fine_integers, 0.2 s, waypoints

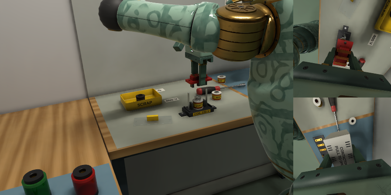R 545 -148 1020, -1 1 -100, 100 0 -1, 54. L 394 166 922, 0 0 -100, 100 0 0, 40. Base. Camera -384 592 1220, 89 -26 -37, -32 -95 -8
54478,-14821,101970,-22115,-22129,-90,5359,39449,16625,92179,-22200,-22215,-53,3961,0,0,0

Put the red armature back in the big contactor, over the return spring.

54494,-14891,101985,-22114,-22127,-87,4351,39593,16969,89828,-22175,-22206,-151,3465,12,16,1
